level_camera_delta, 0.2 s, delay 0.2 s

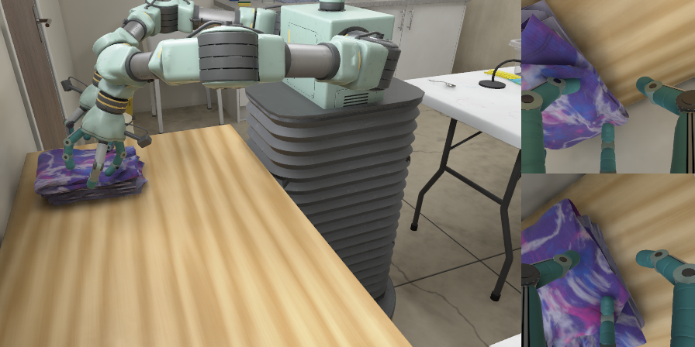R -438 433 945, -40 90 -16, 55 37 75, 73, tips 0 -45 147, 39 22 147, -38 21 146. L -369 428 779, -39 91 -16, 37 0 -93, 74, tips 0 45 147, 39 -22 146, -39 -23 147. Base. Camera 509, 0 49 87, 100 0 0

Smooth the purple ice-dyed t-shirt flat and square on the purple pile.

R506500502500500500505t500500500i500500500m494504501 L504500501500500500503t500500500i506500500m500500500 B500500500
